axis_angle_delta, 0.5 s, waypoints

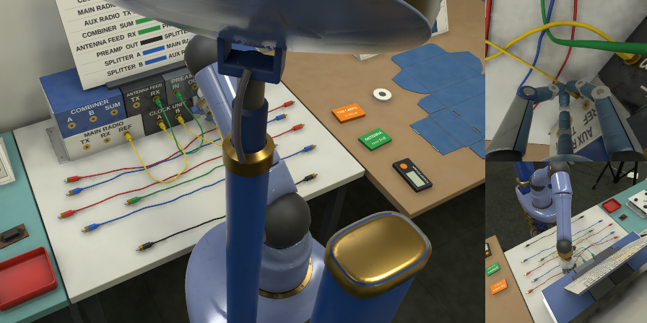R 606 -124 38, 14 -1 -99, 99 -1 14, 5, tips 0 -10 144, 10 3 145, -10 2 145. Base. Camera -390 350 1024, 59 -34 -73, -49 -87 2

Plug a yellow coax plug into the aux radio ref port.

position: 1.3 -1.4 -0.2; rotation: 0.14 0.16 0.98 2.7; gripper: 0.0; thumb: 0.0 0.6 -0.3; index: -1.4 -0.5 -0.8; middle: 1.4 -0.5 -0.8
base: 0.0 0.0 0.0
